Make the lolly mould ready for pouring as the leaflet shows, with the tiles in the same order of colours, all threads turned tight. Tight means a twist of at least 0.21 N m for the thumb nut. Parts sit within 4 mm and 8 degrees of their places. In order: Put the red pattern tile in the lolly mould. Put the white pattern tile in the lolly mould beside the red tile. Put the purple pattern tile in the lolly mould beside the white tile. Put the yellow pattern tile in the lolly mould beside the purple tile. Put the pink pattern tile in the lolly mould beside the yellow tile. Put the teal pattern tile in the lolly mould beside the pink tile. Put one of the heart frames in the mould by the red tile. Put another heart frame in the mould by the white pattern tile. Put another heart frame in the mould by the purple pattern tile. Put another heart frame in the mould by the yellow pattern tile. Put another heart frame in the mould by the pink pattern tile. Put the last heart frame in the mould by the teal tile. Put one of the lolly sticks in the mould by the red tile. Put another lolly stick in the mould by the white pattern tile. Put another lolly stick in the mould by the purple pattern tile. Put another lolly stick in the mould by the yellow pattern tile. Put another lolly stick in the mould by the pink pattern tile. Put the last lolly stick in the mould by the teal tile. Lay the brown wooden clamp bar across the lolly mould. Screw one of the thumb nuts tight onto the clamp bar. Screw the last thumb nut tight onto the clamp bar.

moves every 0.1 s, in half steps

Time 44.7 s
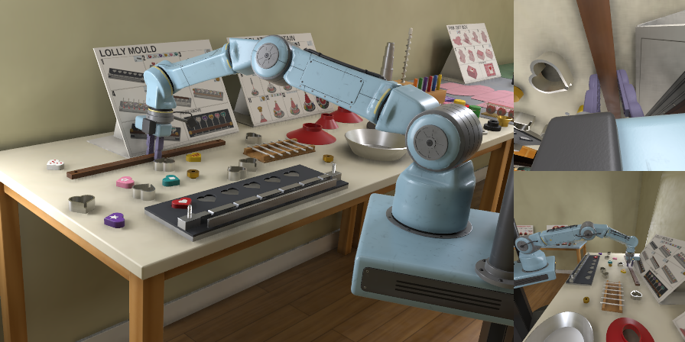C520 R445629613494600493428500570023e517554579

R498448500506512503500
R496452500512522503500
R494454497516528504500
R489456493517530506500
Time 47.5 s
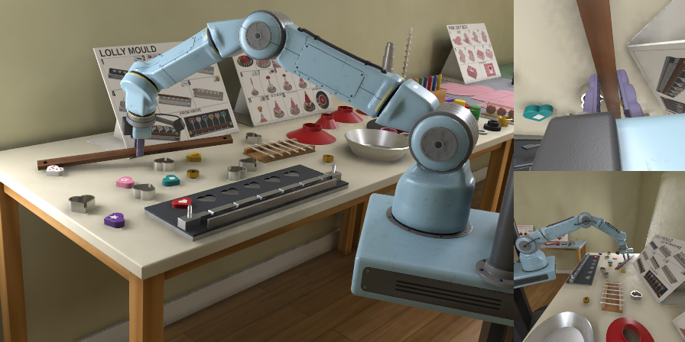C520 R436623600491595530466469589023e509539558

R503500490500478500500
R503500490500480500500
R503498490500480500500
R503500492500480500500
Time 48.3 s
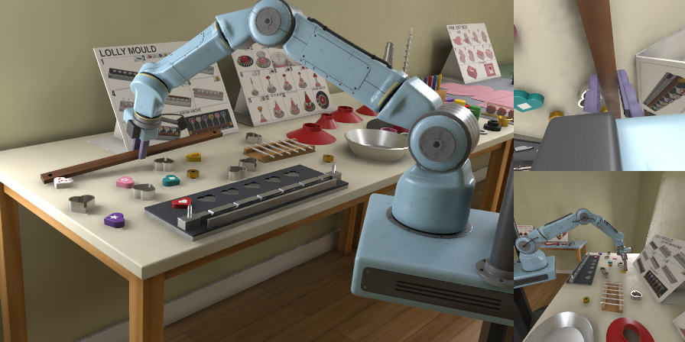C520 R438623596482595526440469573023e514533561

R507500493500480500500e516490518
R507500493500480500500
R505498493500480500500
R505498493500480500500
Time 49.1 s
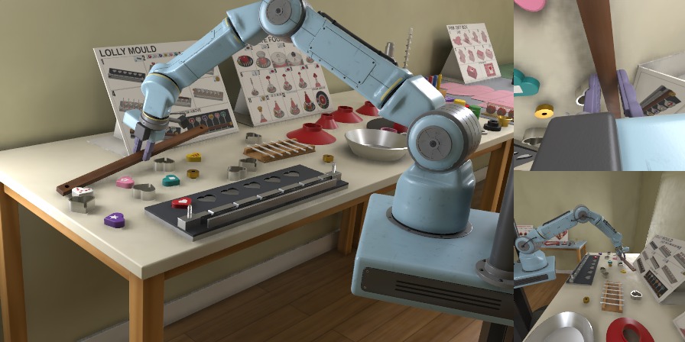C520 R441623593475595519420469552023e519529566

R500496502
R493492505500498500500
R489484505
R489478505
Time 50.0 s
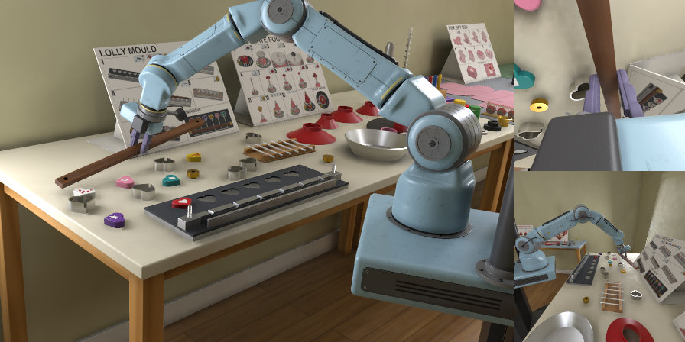C520 R439619595475595518419469550023e520529567

R508502515496502498500
R515504528493506495500
R520504535487508490500
R523506541483510488500
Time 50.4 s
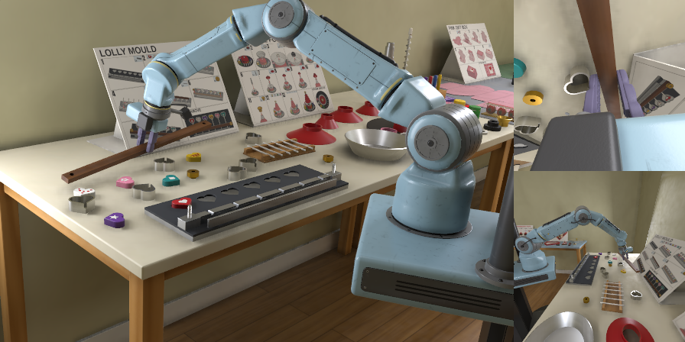C520 R442620600480597513420476555023e521532572

R523506543481510488500
R523510541481510488500
R523512541481512488500
R520516537483510490500
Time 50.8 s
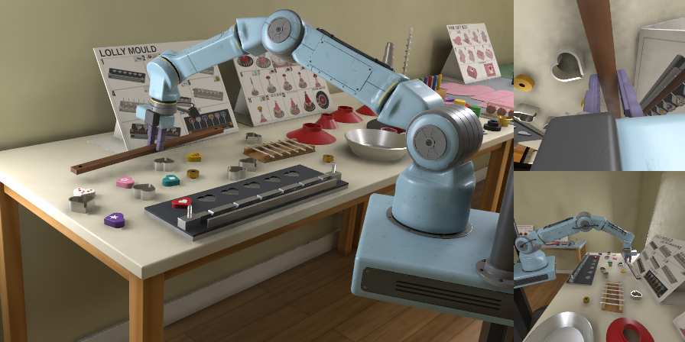C520 R447622611491600499424494565023e522541579

R516522532487508492500
R510522519493504495500
R505518509496502498500
R502510502
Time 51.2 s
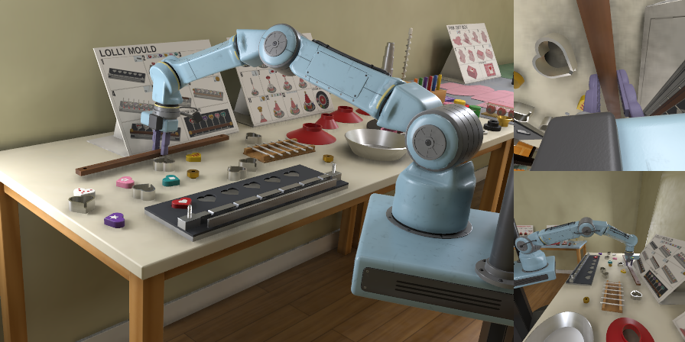C520 R449627614494600494426500567023e521549582

hold
hold
R500500500
R500504500
R500508500
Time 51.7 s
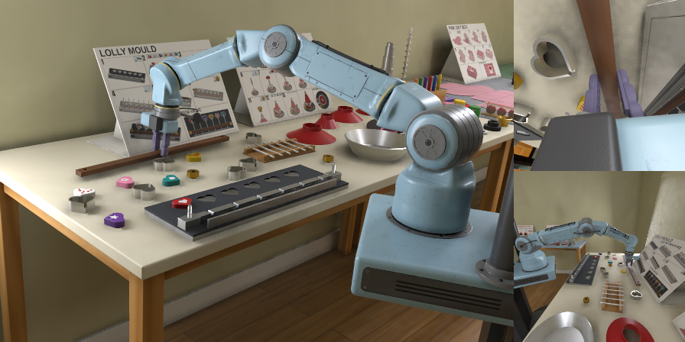C520 R449627614494600494426500567023e521550582

R500512500
R500512500
R500508500
R500506500
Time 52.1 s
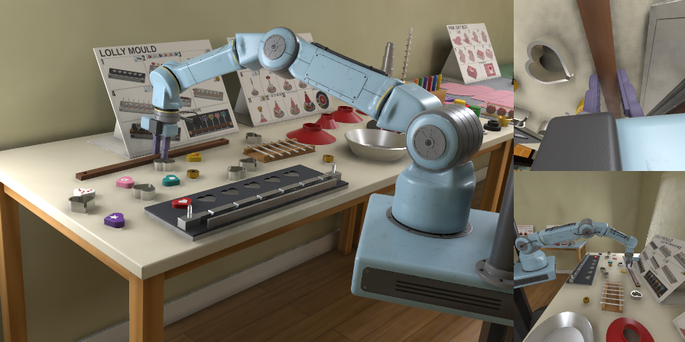C520 R449630614494600494426500567023e520551582

hold
hold
R502504500500500500510
R502504500500500500509
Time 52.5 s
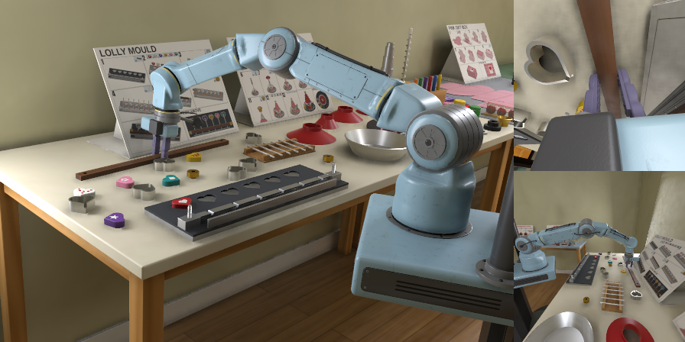C520 R449630614494600494426500567028e521551582

R500502500
hold
hold
hold
R502494498
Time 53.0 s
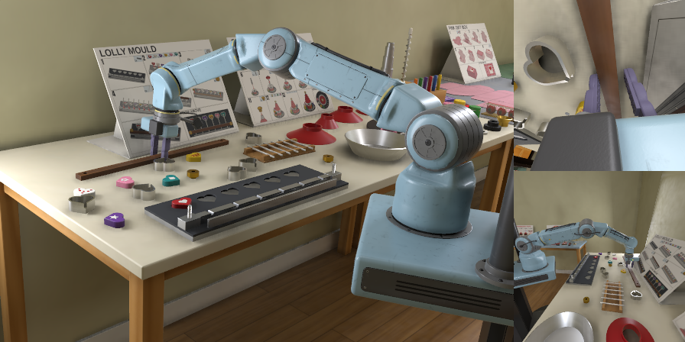C520 R449630614494600494426500567032e521551582

R504488496
R504476498
R498464496500504500500
R485452472500518500500
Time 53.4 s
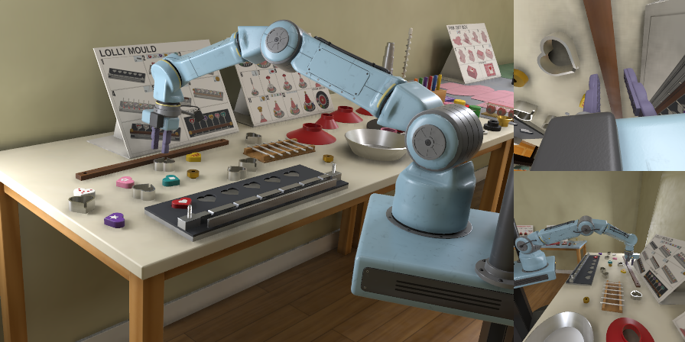C520 R449624613493600494428500570032e522547582

R470452444500532500518
R457464418500548498500
R449480403500560498500
R446494397500566500500
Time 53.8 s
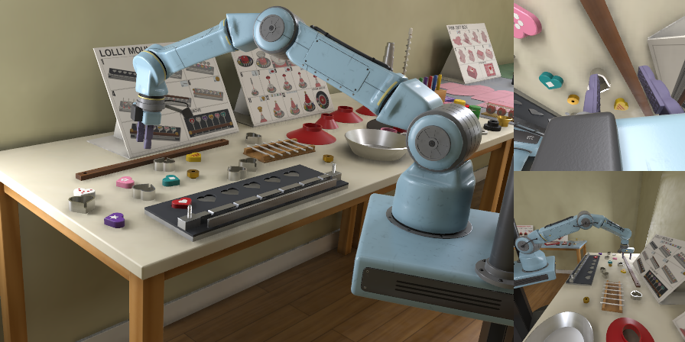C520 R440617594492600497460500591050e517539571

R447498399500570500500
R449500403500572500500
R449498403500572500500
R449498401500572500500
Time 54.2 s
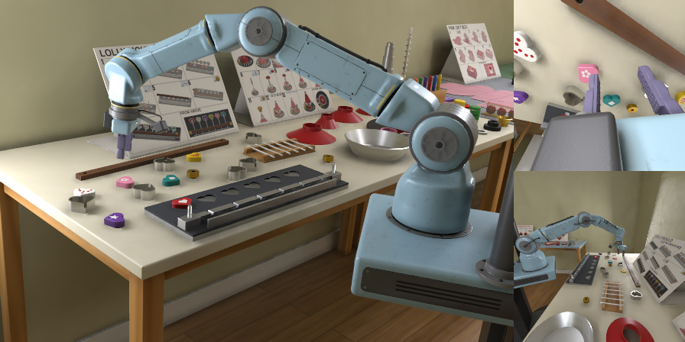C520 R429617573491600501513500599050e509538554

R447502401500570500500
R447506399500566500500
R449508401500562500500
R456512414500550500500
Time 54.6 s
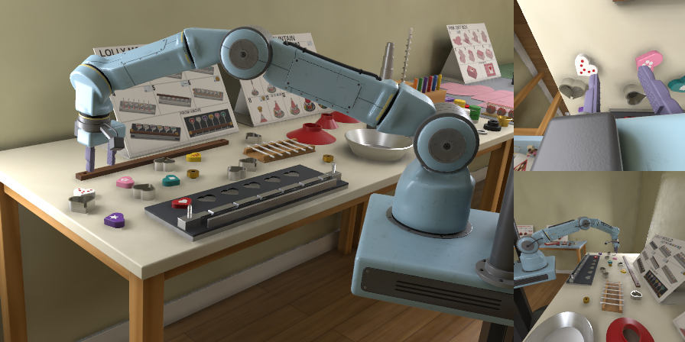C520 R419618553493600505554500584050e500545536

R464520429500536500500
R477522457500518500500
R488520479498506500500
R496512496
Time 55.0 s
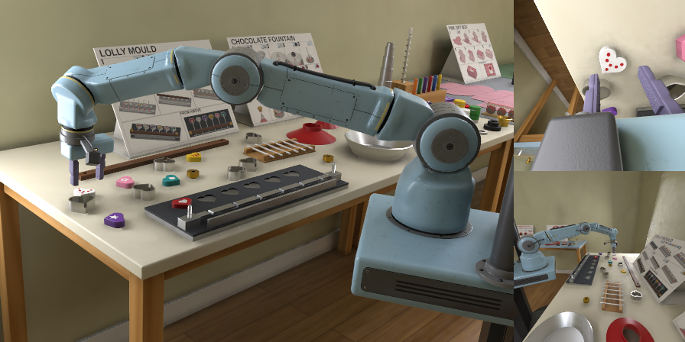C520 R414622542494600506568500573050e497555529

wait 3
R500500500
hold
hold
R500514500
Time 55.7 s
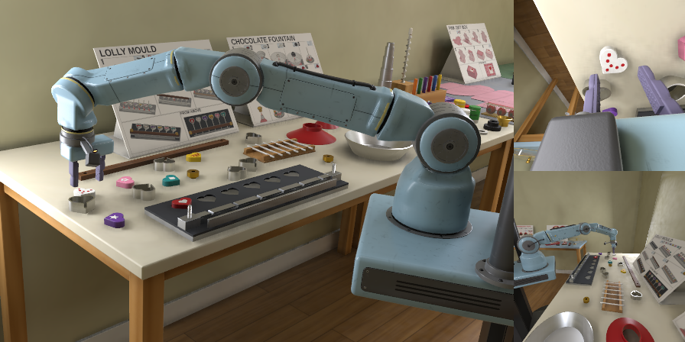C520 R414623542494600506568500573050e496556529

R500526502
R500530502
R502522502
R504514502
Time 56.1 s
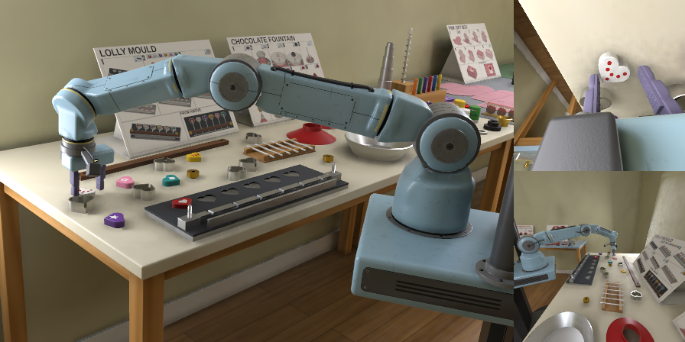C520 R414629542494600506568500573050e496558529

R504508504
hold
R500500500502500500500
R500500500502500500483
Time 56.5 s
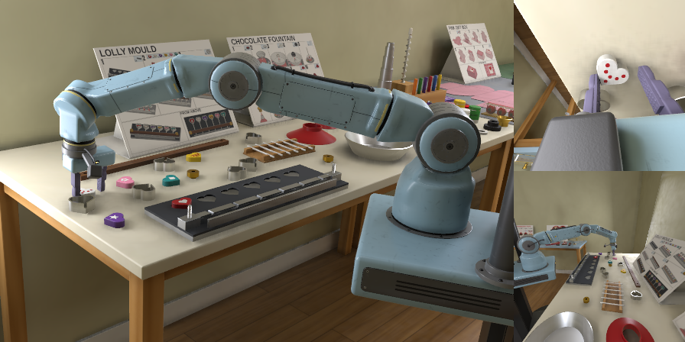C520 R414629543494600506568500573050e496558529

hold
hold
hold
hold
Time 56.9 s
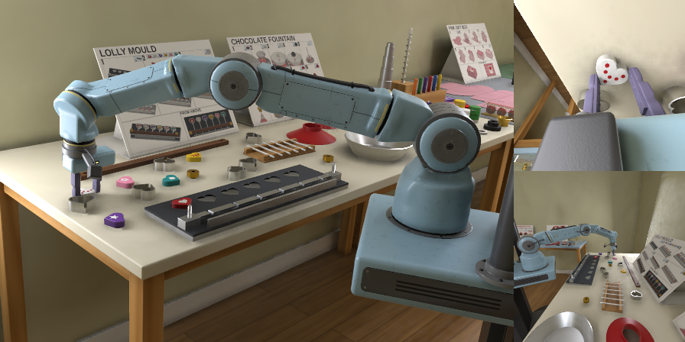C520 R414629543494600507568500573038e496558529

hold
R500500500500500500492
hold
hold
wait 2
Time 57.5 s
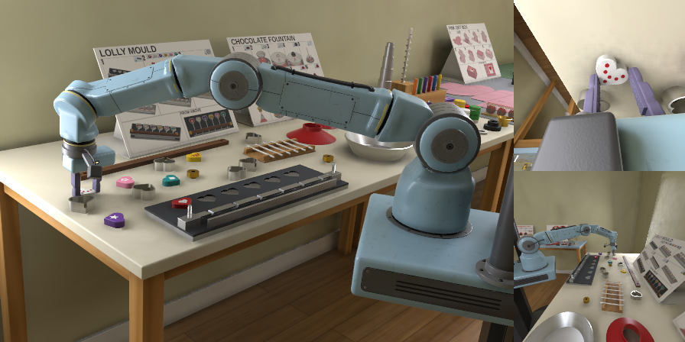C520 R414629543494600507568500573038e496558529

R500482500
R504466500500498500500
R520460500500492500500
R538464500500488500500e525412513
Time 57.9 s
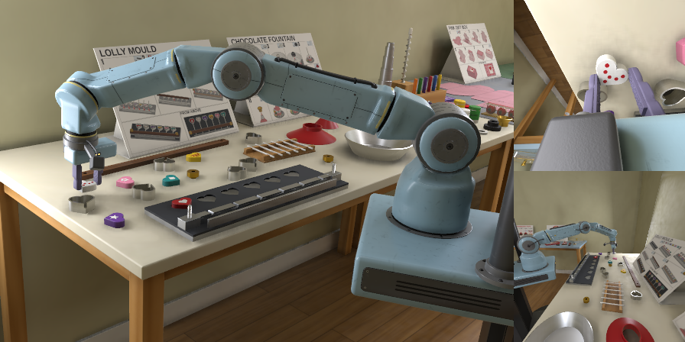C520 R416624543493600506566500575038e498551529

R550466500500486500500
R564476500500480500500
R577488499500476500500
R585492498500472498500
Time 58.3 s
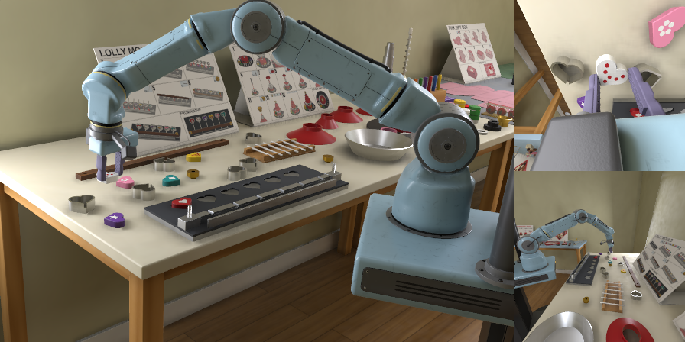C520 R430618543492600505554500584038e506529533

R593494499500466498500
R605498500500462500500
R615498501500460500500
R619500498500458498500
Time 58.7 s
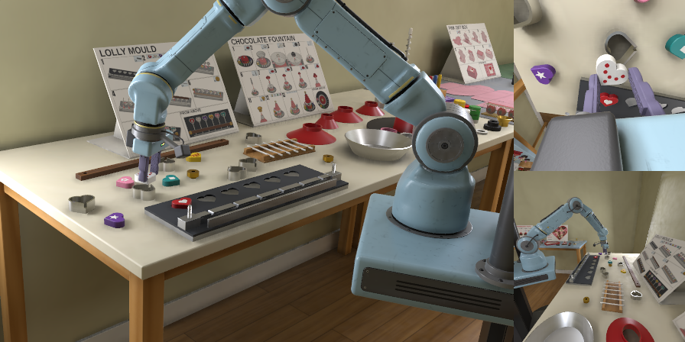C520 R452618544490599503529500596038e518512538

R619504500500458498500
R617508500498462498500
R603514500498470498500
R581518499500478498500
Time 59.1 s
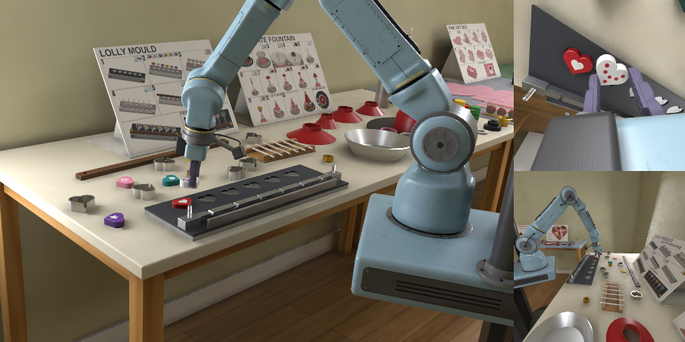C520 R477619544491600500501500600038e530502543

R552520500500488498500
R528520501500496500500
R510514499
hold
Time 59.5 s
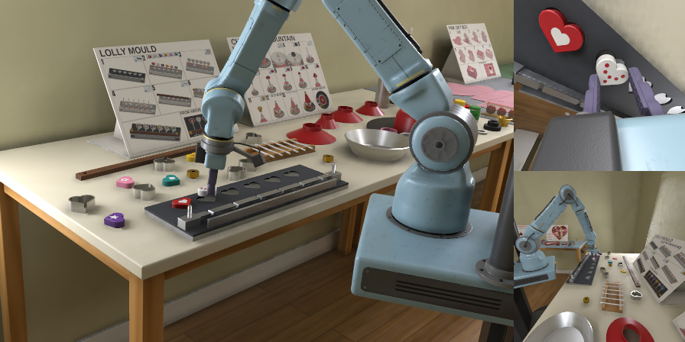C520 R485623544491600500495500600038e531502544

R500500500
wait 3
R500502500
R498506502500498500500
R498510502
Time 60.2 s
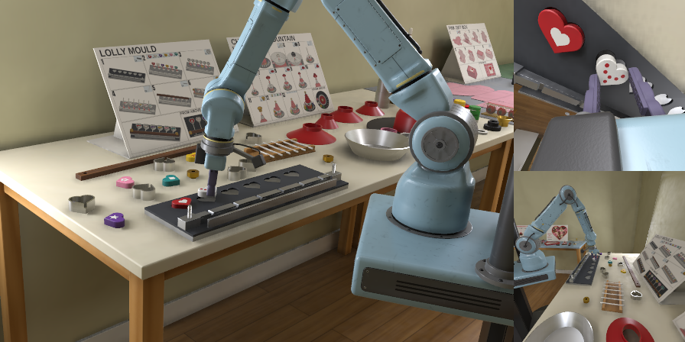C520 R485624544491600500494500600038e530502544

R500510500
R500506500
R500506500
R500506500
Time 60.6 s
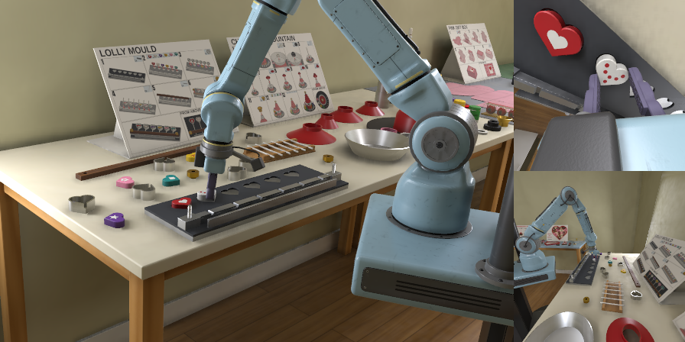C520 R484625544491600500494500600038e529503544

R500506500
R500506502
hold
hold
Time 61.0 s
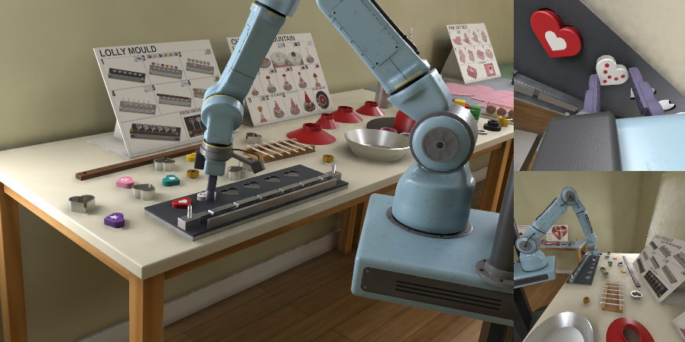C520 R485627544491600500494500600038e528504544

R500502500500500500510
R500502500500500500508
hold
hold
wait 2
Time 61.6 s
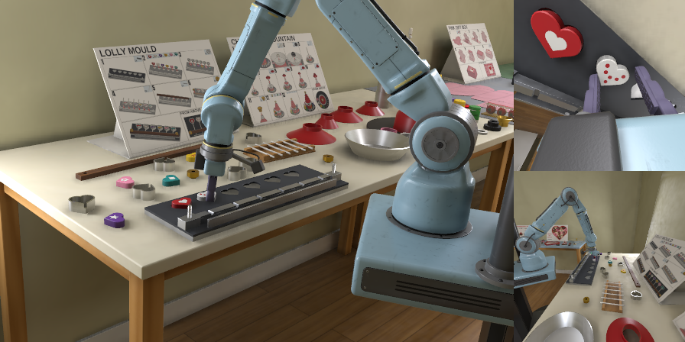C520 R485627544491600500494500600046e528504544

R500496498
R500490496
R500478496
R496468496500504500500
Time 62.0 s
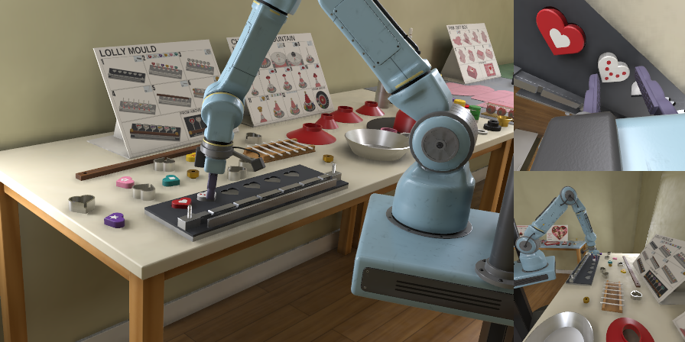C520 R485624543491600500494500600046e530502543

R475466487500524498500
R452470476500548498504
R437480468498566496500e473510453
R432488466498578496500e464520447
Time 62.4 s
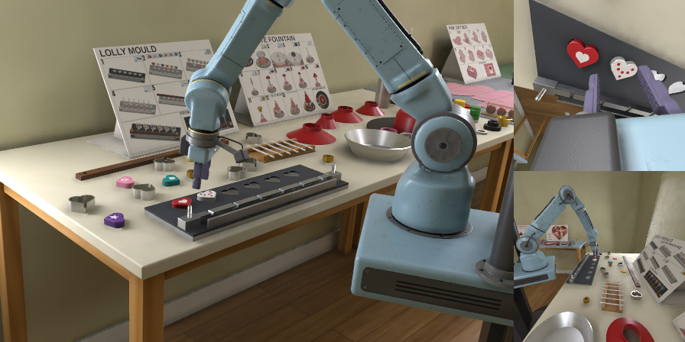C520 R476618539493600502527500596050e528501536

R432496466498582498500
R434498464498584498500
R437500468498584498500
R437500468496584498500
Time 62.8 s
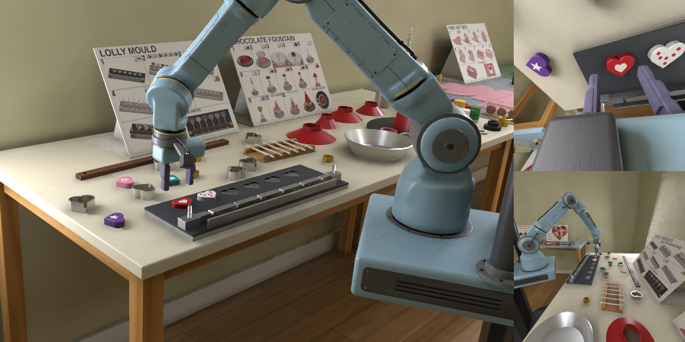C520 R463617532497600504574500567050e520508523

R437502466496582498500
R435504466496584500500
R432506464496584500500
R432508466498578500500
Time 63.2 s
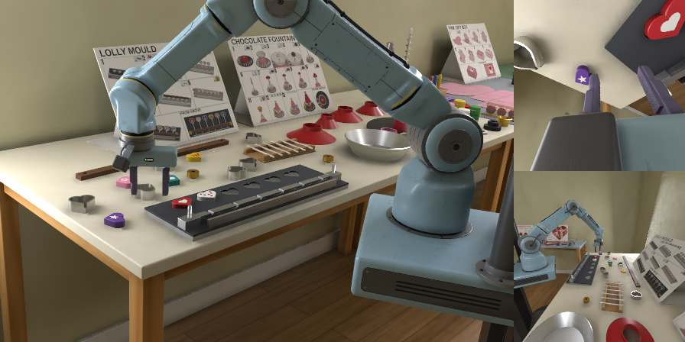C520 R449618524500600502600500509050e512518512

R437514466498566502500
R447518472498552502500
R464518484498530502500
R481518492500512502500
